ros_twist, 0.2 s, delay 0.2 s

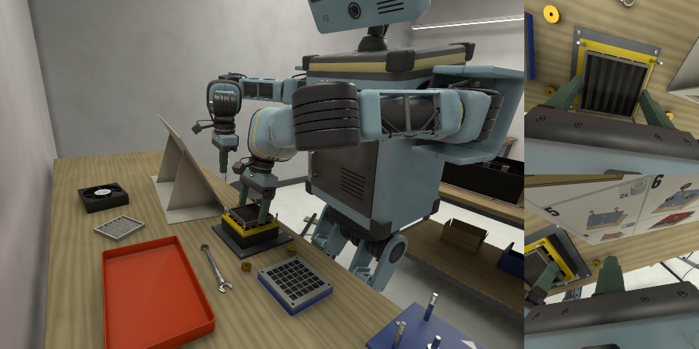R 337 -241 142, -1 0 -100, 0 -100 0, 0. L 318 -53 79, 14 2 -99, 14 -99 0, 91. Base. Camera 621 542 432, -45 -82 -34, -89 46 8

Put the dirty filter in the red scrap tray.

right_twist: {linear: {x: 0.000, y: 0.000, z: 0.000}, angular: {x: 0.00, y: 0.00, z: 0.00}}
right_gripper: {position: 0.000}
left_twist: {linear: {x: -0.001, y: -0.001, z: 0.050}, angular: {x: 0.00, y: 0.00, z: 0.00}}
left_gripper: {position: 0.088}
cmd_vel: {linear: {x: 0.000, y: 0.000}, angular: {z: 0.00}}
